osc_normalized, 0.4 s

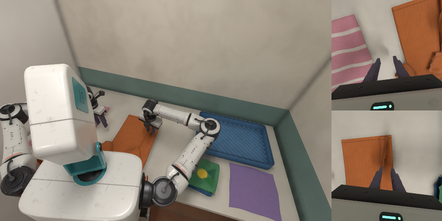R 479 -152 84, 22 -1 -97, -41 -91 -9, 30. L 505 160 85, 9 -9 -99, -36 -93 5, 47. Base. Camera -171 -219 887, 72 -1 -69, 4 -100 7

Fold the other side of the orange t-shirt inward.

[0.334, -0.243, -0.087, -0.093, -0.041, 0.151, 0.54, -0.293, -0.050, -0.065, 0.080, 0.067, -0.174, 0.27, 0.000, 0.000, 0.000]
